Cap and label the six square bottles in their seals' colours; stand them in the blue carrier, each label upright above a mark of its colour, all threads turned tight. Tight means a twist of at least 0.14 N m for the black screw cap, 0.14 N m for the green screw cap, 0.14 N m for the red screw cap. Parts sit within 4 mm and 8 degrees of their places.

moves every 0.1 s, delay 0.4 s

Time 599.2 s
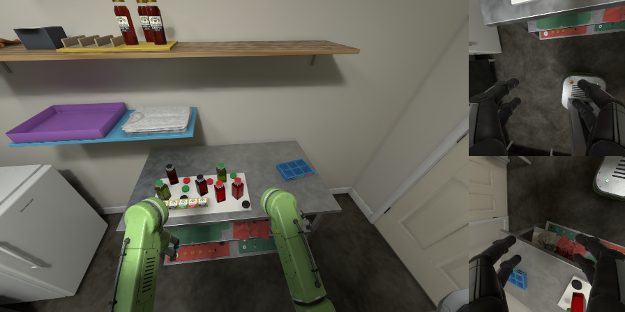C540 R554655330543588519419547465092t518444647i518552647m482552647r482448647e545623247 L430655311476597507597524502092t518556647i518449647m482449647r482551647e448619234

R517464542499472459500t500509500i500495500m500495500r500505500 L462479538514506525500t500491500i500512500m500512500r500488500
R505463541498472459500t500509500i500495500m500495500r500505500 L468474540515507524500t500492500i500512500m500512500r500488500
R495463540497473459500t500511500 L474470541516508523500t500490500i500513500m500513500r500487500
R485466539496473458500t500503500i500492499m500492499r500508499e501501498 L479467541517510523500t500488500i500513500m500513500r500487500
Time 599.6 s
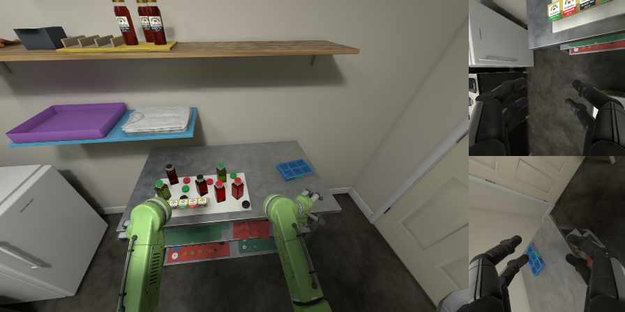C540 R576642351572550548484580442065t518455647i518536647m482536647r482464647e545629248 L408650326442579522581558505065t518545647i518464647m482464647r482536647e448626239

R476468538496473458500t500511498i500480495m500480495r500520495 L483466542518511522500t500487500i500506500m500506500r500494500
R467472535496473458500t500501500i500499500m500499500r500501500 L491464543518513521500t500487500i500506500m500506500r500494500
R460477532496474459500t500502500i500506501m500506501r500494501 L500463543518516519500t500490499i500502499m500502499r500498499
R453483528496475459500 L507463541518518518500t500493498i500513496m500513496r500487496
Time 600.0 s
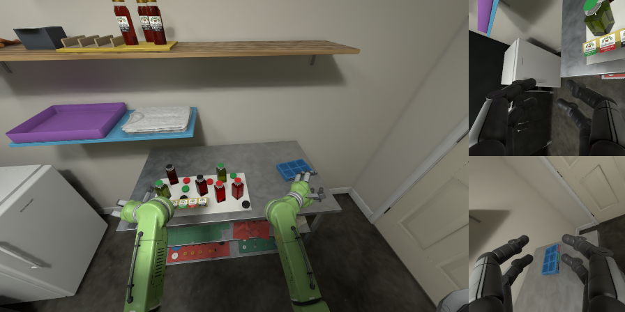C540 R576628367569516570542570442050t518466647i518532647m482532647r482468647e545631248 L397640341426554540563577511042t518534647i518477647m482477647r482523647e447630243

R449488524497475458500 L511463539518519517500t500497500i500501500m500501500r500499500
R446494520497474458500 L516465537517520516500t500497499i500503499m500503499r500497499
R445502516496474458500 L521467534517521516500t500490497i500510496m500510496r500490496
R445508510497474458500 L527470529515523515500t500500501i500499500m500499500r500501500
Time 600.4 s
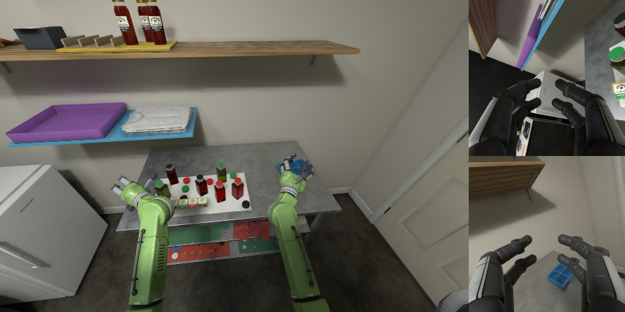C540 R561617382541489591589525463043t518469646i518528646m482528646r482472646e545631249 L394624360426520564542588521019t518519647i518484646m482484646r482516646e447634247

R447513506498474458500 L531474525514524514500t500502502i500494502m500494502r500506502
R451520501498475458500 L533477520513525513500t500504502m500492503
R455524497498475458500 L535480517512526513500
R461529492499474458500 L536486511510526512500e495495507
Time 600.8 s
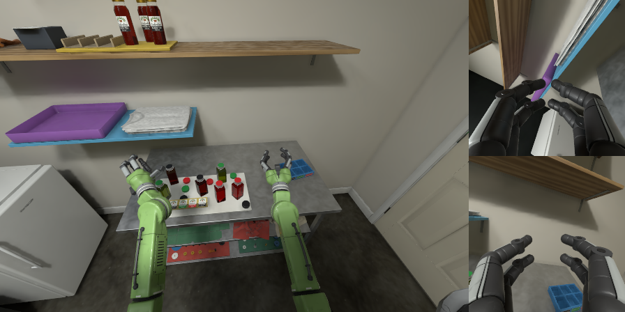C540 R538615391498482598594467496045t518469646i518531646m482530646r482470646e545631252 L402609376445488583529590533003t518512644i518493644m482493644r482507644e446638250

R468531488499473458500 L538493504507527512500
R477533485500473459500 L537499497505528512500
R486536482500472459500 L537507494502528512500
R497535479500472460500 L536513491499528512500
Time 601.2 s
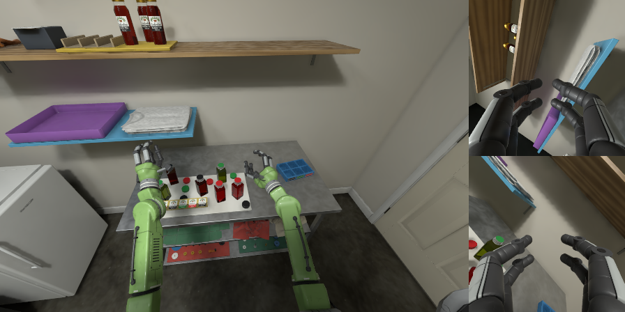C540 R516625391458499591555420525045t518469646i518531646m482531646r482469646e546631257 L417600385480466592525589539015t518516647i518485646m482485647r482515646e445640254

R506534478499471460500 L534520488495528512500
R517531476498471460500 L529528483492527512500
R527528475498470460500 L524535478489526512500
R538524474496470461500 L518540474487524512500
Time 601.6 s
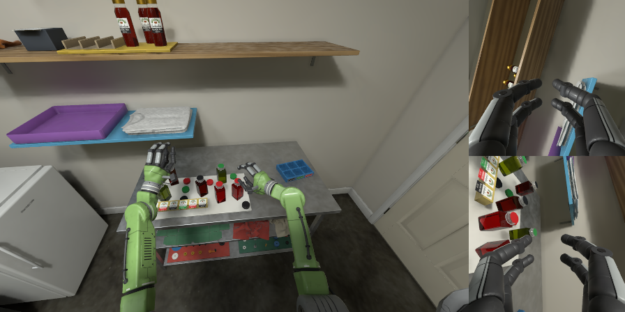C540 R507641385435531570490406533045t518469646i518531646m482531646r482469646e546630263 L433602385521461590524591534015t518516647i518484646m482485647r482515646e443636255

R548518473495470462500 L514541472486522512500
R558510473493469462500 L510539473487519512500
R566502473491469462500 L505535474487516511500
R568495475490471465500 L501531477488513509500
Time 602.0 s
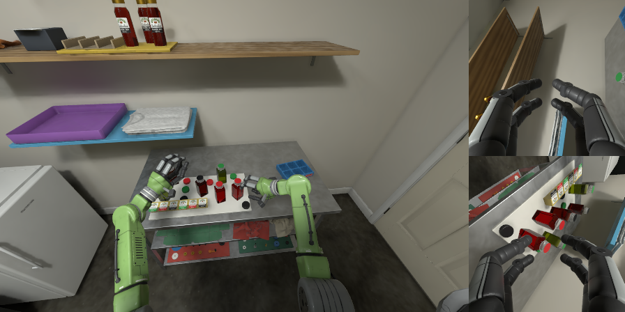C540 R515655374440568543432429517045t518469646i518531646m482531646r482469646e548626270 L446615377557478579518597514015t518516647i518484646m482485647r482516646e441635256

R563489477489475470500 L499526480490511508500
R552486482490481476500 L499521483492509507500
R539487487492486482500 L498516485493507506500
R524491491495492489500 L498511489495504504500
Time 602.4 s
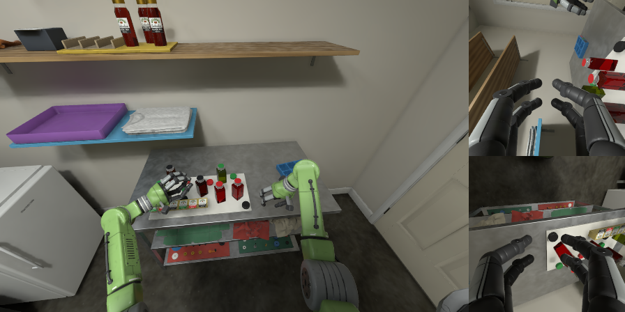C540 R541660363472595515405474485045t518469646i518531646m482531646r482469646e550619277 L449632366577501564504600493015t518516647i518484646m482485647r482516646e438634258

hold
hold
hold
hold
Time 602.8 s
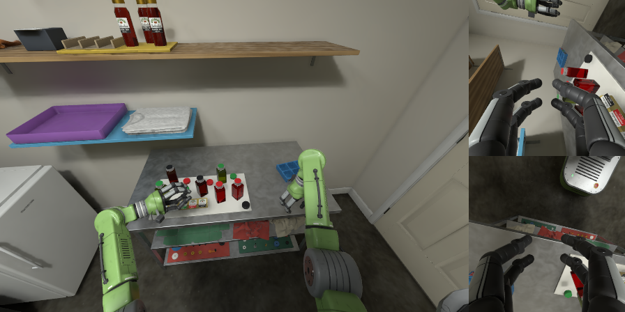C540 R561655356499600500408499462045t518469646i518531646m482531646r482469646e551613281 L449641359582515555494598482015t518516647i518484646m482485647r482516646e436633258

hold
hold
R500499498 L501498498
hold
hold
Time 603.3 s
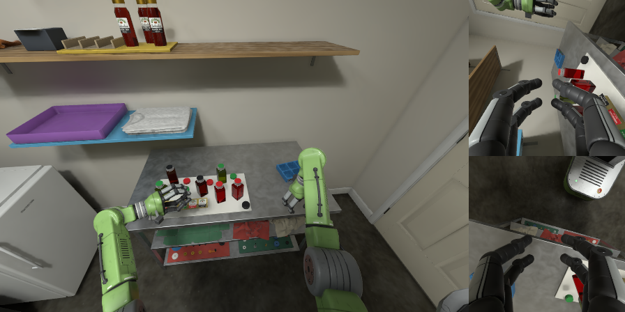C540 R562655355502600499408501461045t518469646i518531646m482531646r482469646e552613282 L449641359583516554493598481015t518516647i518484646m482485647r482516646e436633259

hold
B501500501
B506497506
B515493516
B525489527
B535485537
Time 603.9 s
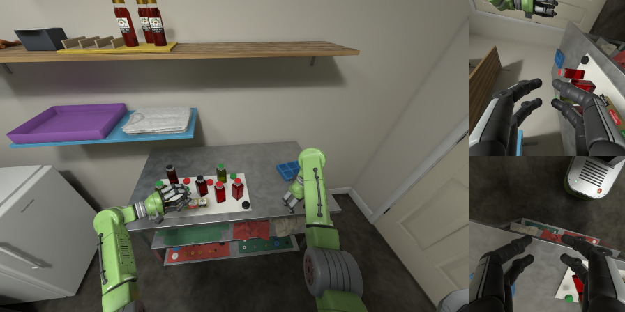C540 R562655355502600499408501461045t518469646i518531646m482531646r482469646e551613282 L449641359583516554493598481015t518516647i518484646m482485647r482516646e436633258

B543482545
B550479551
R501501501 B554478556
B555478558
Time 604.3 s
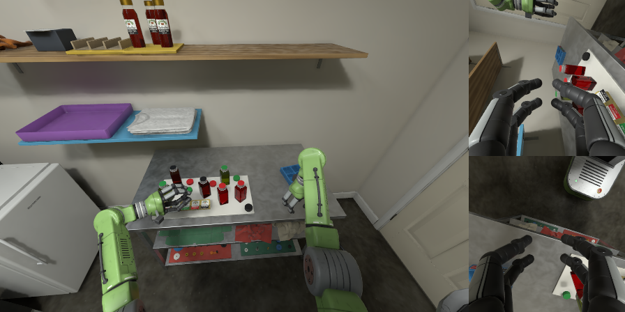C540 R563654356502600499408502461045t518469646i518531646m482531646r482469646e552613287 L449641360583516554493598482015t518516647i518484646m482485647r482516646e437633262

B554478558
B552479555
B548481550
B542483544
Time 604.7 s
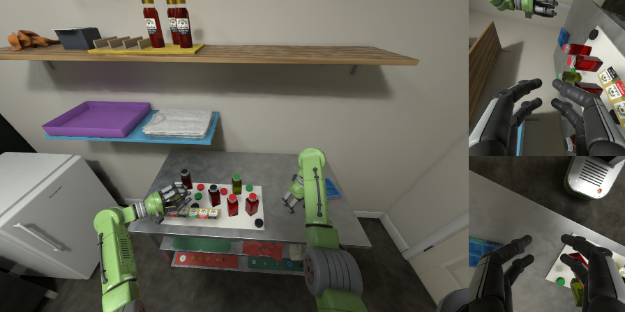C540 R562655355502600499408501461045t518469646i518531646m482531646r482469646e551613282 L449641359583516554493598481015t518516647i518484646m482485647r482516646e436633259

B533486535
L499499497 B524489525
B514494514
hold
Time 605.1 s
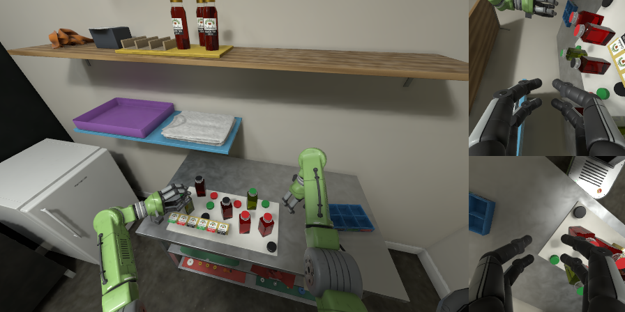C540 R562655355502600499408501461045t518469646i518531646m482531646r482469646e551613281 L449641358583517554493598481015t518516647i518484646m482485647r482516646e436633258

hold
hold
hold
hold
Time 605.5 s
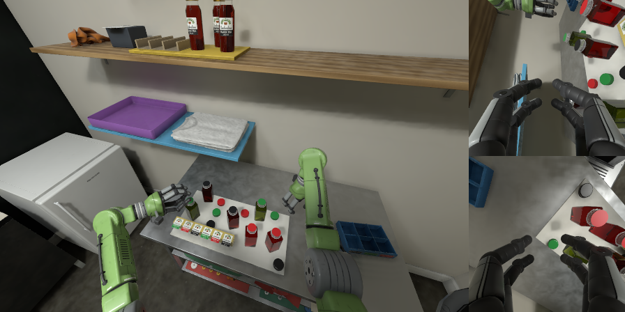C540 R562655354502600499408501461045t518469646i518531646m482531646r482469646e551612279 L449641357583517554493598481015t518516647i518484646m482485647r482516646e436633256

hold
hold
hold
hold
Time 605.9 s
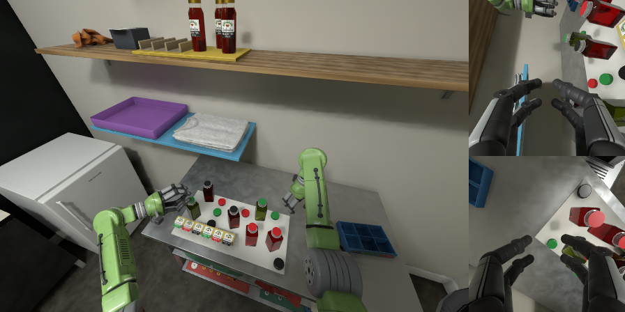C540 R563654355502600499408501461045t518469646i518531646m482531646r482469646e552613283 L449641359583516554493598482015t518516647i518484646m482485647r482516646e437633259

hold
R490500499500502500500 L501504496500501500500
R478502501500505500500 L502510493
R462503501500508500500 L502515490500502500500
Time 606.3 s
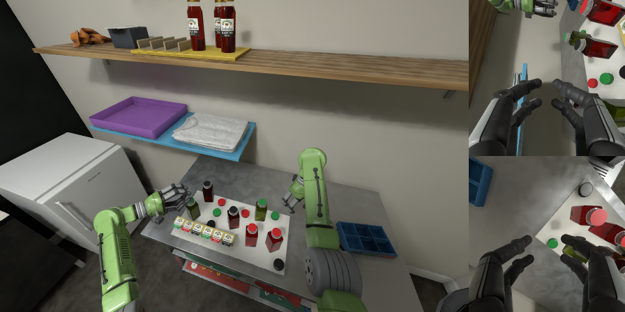C540 R562655355502600499408501461045t518469646i518531646m482531646r482469646e551613281 L449641358583516554493598481015t518516647i518484646m482485647r482516646e436633258

R449503501501511500500 L503517487500503499500
R441504501501513500500 L503522483500503499500
R437504501501514501500 L504526480500504499500
R436504502501514501500 L505528479501504500500
